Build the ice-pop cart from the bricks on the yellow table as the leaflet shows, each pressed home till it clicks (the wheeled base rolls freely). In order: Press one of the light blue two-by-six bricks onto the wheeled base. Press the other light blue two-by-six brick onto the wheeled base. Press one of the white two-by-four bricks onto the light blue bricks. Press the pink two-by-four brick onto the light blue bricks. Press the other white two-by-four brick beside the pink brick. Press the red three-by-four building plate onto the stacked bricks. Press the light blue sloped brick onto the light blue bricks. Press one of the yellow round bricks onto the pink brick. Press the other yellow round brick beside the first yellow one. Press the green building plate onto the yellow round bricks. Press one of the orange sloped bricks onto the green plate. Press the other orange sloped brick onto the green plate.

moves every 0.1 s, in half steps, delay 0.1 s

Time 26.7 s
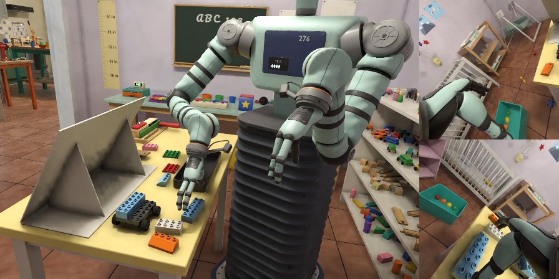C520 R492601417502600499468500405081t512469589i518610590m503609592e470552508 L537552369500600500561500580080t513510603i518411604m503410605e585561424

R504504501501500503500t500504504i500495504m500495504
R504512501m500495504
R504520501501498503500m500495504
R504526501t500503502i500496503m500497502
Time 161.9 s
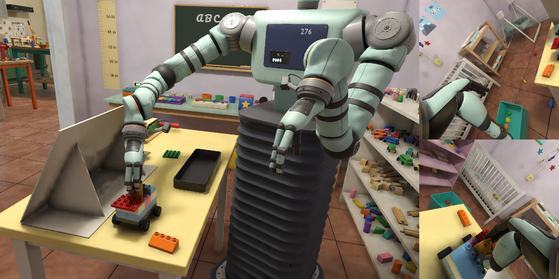C520 R457587407503600499501499400028t510519603i517559605m502560605e457531503 L536548369500600500561500580080t513510603i518411604m503410605e586557423

R500492504t500493500i500506500m500506500
R500468506t501489501i500510500m501507500
R506446519t503492501i501510500
R519450557t503496501i501504500
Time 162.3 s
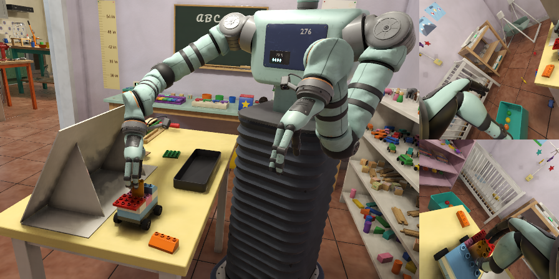C520 R457581409503600499501499400044t511511604i517568605m503567605e455528505 L536548369500600500561500580080t513510603i518411604m503410605e586557424

R530466590500502500500t502500501
R535486610
R537504617502502501500
R536514619502502501500i500499500
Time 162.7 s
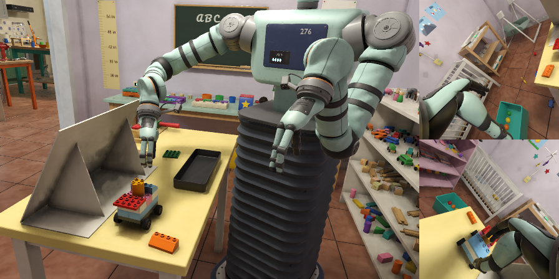C520 R463577431501600498499498400045t512510605i517568605m503568605e453525527 L537548370500600500561500580080t513510603i518411604m503410605e586557424

R534518620503502499500e519484608
R528520618503504499500e524474605
R523520620502504501500e526460600
R516520622502504501500
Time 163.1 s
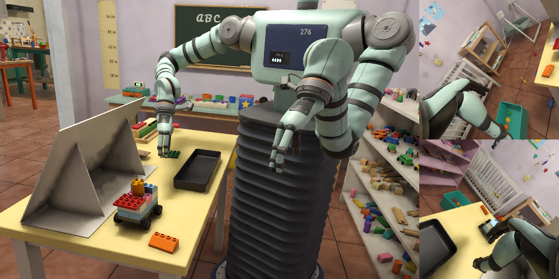C520 R469582457501600499496499400045t512511605i517568605m503568605e458518551 L536548370500600500561500580080t513510603i518411604m503410605e586557423

R510520621
R501518620502502501500
R497520621502504501500
R491520621502504501500
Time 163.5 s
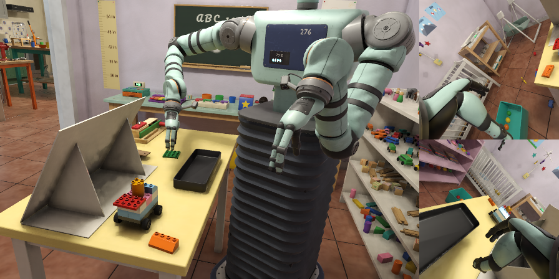C520 R469586484501600499494499400045t512511605i517568605m503568605e465502569 L536548370500600500561500580080t513510603i518411604m503410605e586557423

R487522619
R486526615502502501500
R487530606
R489534586501502503500
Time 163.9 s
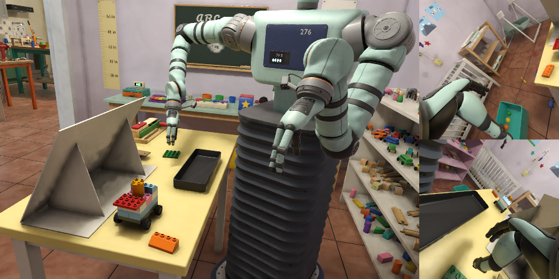C520 R466592509501600499492499400045t512511605i517568605m503568605e471491577 L537548370500600500561500580080t513510603i518411604m503410605e586557423

R493538564
R496536539
R498528521
R502514507
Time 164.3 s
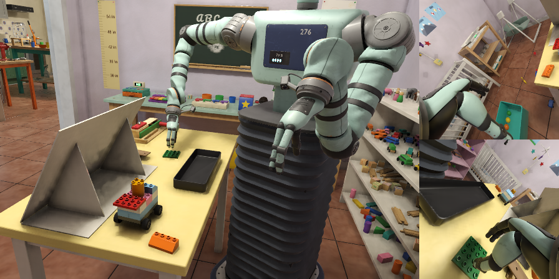C520 R464601519500600499492499400045t512511605i517568605m503568605e474495579 L536548370500600500561500580080t513510603i518411604m503410605e586557423

hold
hold
R502496501
Rt500499500i500502501m500498499
Rt500494500i499508501m500487493
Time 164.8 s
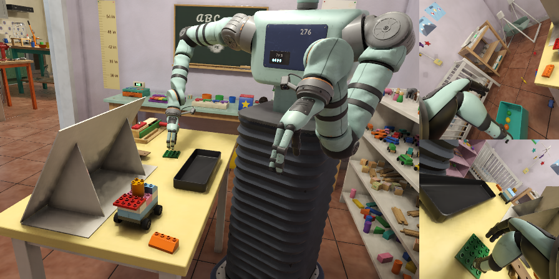C520 R464601519500600500491500400045t512510605i517568606m503568605e474495579 L537548370500600500561500580080t513510603i518411604m503410605e586557423

Rt500486500i497515500m501475481
Rt500481499i496518498m501472466
Rt500484498i496514497m501481465
Ri498508498m500492478
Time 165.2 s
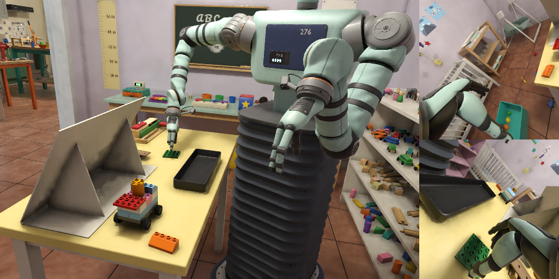C520 R464601519500600500491500400056t512493604i514586605m504538574e474495579 L536548370500600500561500580080t513510603i518411604m503410605e586557423

Rm501498492
Rm501500496
Rt501503501i500499501
R500502500t500505501i499495501m500500497
R496510499502500501500
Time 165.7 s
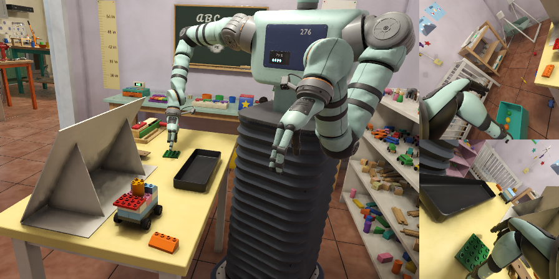C520 R464601519500600500491500400059t513491604i513589604m505537563e474496579 L537548370500600500561500580080t513510603i518411604m503410605e586557423

R496520499i500496501
R498526499
R498526499
R500524500
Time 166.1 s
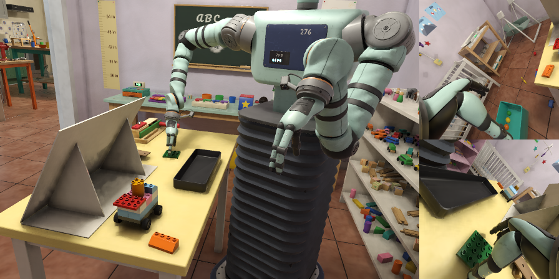C520 R463607519500600500491500400053t512495604i513584605m505537563e473501577 L536548370500600500561500580080t513510603i518411604m503410605e586557423

R502518501
R504512501
R504506501
hold
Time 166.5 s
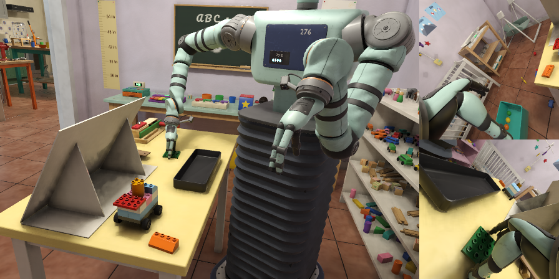C520 R463611519500600500491500400053t512495604i513584605m505537563e473504577 L537548370500600500561500580080t513510603i518411604m503410605e586557423

R502502501
hold
Rt501503500i500498500
Rt501506500i500494500
Rt501507500
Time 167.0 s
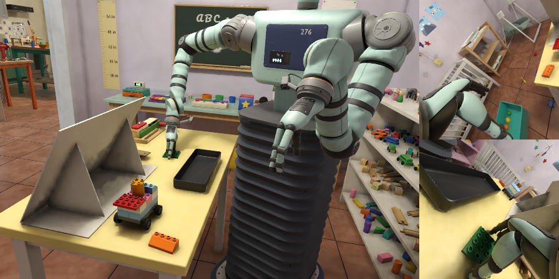C520 R463611519500600500491500400053t512495604i512584605m505537563e473504576 L537548370500600500561500580080t513510603i518411604m503410605e586557423

Rt501508501i501493501
Rt500508501i500492501
Rt500508501i500492501
hold
Ri500492501
Ri501492501
hold
Rt501506500
Rt501501500
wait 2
